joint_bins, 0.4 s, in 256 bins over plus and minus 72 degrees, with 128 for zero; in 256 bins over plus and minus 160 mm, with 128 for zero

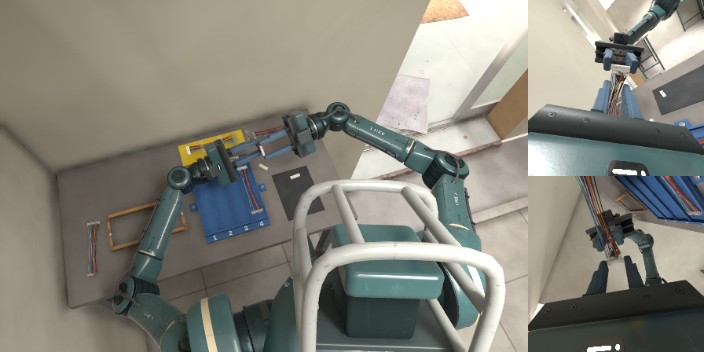R joints 61 37 -68 84 -29 56 49, 486 -8 962, -14 99 -8, -68 -15 -72, 30. L joints 39 32 -45 88 136 -47 -135, 513 15 935, 14 -99 7, -60 -14 -79, 22. Torso joints 321. Base. Camera -9 158 1812, 44 -14 -89, -30 -95 1

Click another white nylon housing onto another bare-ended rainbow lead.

127 128 129 127 127 128 123 0 128 128 128 128 128 128 128 1 128 128 128 128
